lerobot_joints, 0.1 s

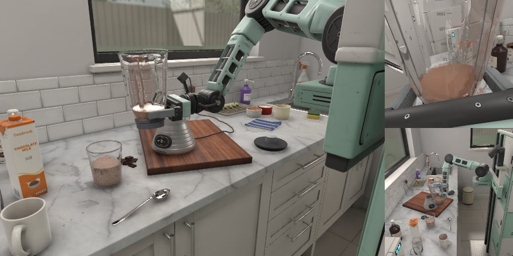R joints 26 73 36 115 89 55 -5, 671 133 235, 20 98 -2, 98 -20 3, 105. Torso joints 929. Camera 23 506 422, 72 -62 -31, -65 -76 0
{"j1.pos": 26.4, "j2.pos": 72.9, "j3.pos": 35.9, "j4.pos": 115.0, "j5.pos": 89.3, "j6.pos": 54.9, "j7.pos": -4.7, "grip.pos": 95, "t1.pos": 928.7}

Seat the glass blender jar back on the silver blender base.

{"j1.pos": 31.7, "j2.pos": 71.7, "j3.pos": 35.7, "j4.pos": 114.7, "j5.pos": 92.9, "j6.pos": 55.8, "j7.pos": -5.7, "grip.pos": 86, "t1.pos": 929.3}
